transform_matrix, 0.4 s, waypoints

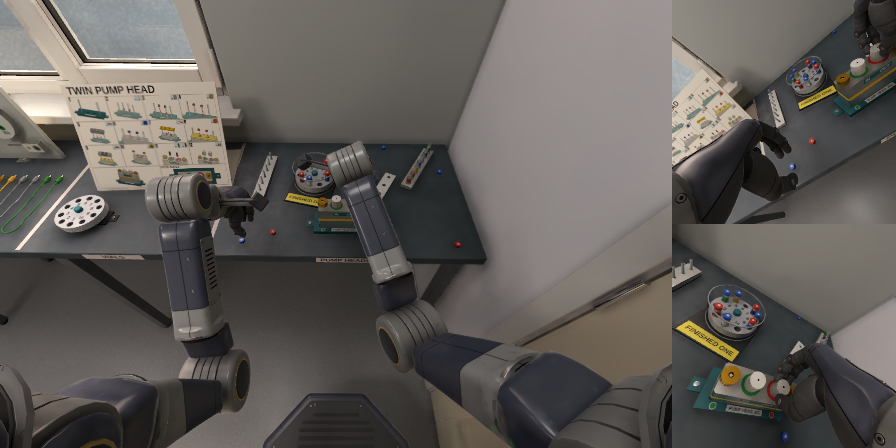R 601 -39 110, 1 0 -100, 96 -29 0, 14, tips 10 32 123, 25 59 125, 4 64 126, -10 43 56, -22 42 51. L 499 212 133, -1 0 -100, -100 0 1, 29, tips 15 -25 124, 24 -69 125, 6 -69 126, -10 -40 66, -22 -39 60. Base. Head 0 52. Camera 110 3 636, 61 0 -79, 0 -100 0
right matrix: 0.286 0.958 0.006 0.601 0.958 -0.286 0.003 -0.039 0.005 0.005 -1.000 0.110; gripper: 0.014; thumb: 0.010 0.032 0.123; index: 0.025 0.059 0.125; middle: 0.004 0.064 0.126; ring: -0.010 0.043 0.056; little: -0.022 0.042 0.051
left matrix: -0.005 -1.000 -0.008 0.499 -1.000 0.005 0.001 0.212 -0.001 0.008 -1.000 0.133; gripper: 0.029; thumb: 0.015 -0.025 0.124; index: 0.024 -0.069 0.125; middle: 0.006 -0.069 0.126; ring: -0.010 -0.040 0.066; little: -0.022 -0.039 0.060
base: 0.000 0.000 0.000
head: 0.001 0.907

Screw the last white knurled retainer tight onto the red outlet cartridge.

right matrix: 0.354 0.935 0.004 0.600 0.935 -0.354 -0.005 -0.046 -0.003 0.005 -1.000 0.110; gripper: 0.001; thumb: 0.024 0.064 0.108; index: 0.021 0.045 0.119; middle: 0.005 0.045 0.117; little: -0.021 0.042 0.052
left matrix: -0.005 -1.000 -0.007 0.499 -1.000 0.005 0.002 0.211 -0.002 0.007 -1.000 0.133; thumb: 0.015 -0.024 0.124; index: 0.024 -0.068 0.125; middle: 0.006 -0.068 0.126; little: -0.021 -0.039 0.060
